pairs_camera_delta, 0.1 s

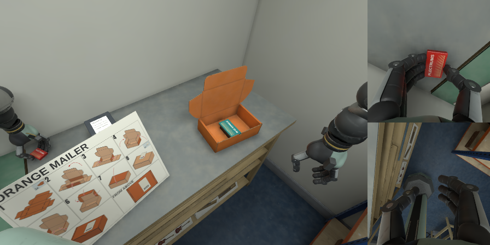R 405 161 589, -1 70 71, 92 29 -27, 40, tips 0 -30 145, 23 28 146, 0 28 146, -23 28 146. L -645 123 801, 1 68 74, -38 68 -63, 35, tips 0 39 144, 23 -12 146, 0 -13 146, -23 -14 146. Base. Camera 685, 0 -68 -73

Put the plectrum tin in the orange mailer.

R: position x=-1 y=-1 z=+0 rotation rx=-0.1 ry=+0.1 rz=+0.0 grip=+1 index index_x=+0 index_y=+0 index_z=+0 middle middle_x=+0 middle_y=+0 middle_z=+0 ring ring_x=+0 ring_y=+0 ring_z=+0 | L: position x=+1 y=+5 z=+5 rotation rx=+0.1 ry=+0.2 rz=-0.3 grip=-16 thumb thumb_x=+0 thumb_y=-28 thumb_z=-7 index index_x=+0 index_y=+13 index_z=-5 middle middle_x=+0 middle_y=+13 middle_z=-5 ring ring_x=+0 ring_y=+12 ring_z=-5 | base forward=+0 left=+0 turn_left=+0.0
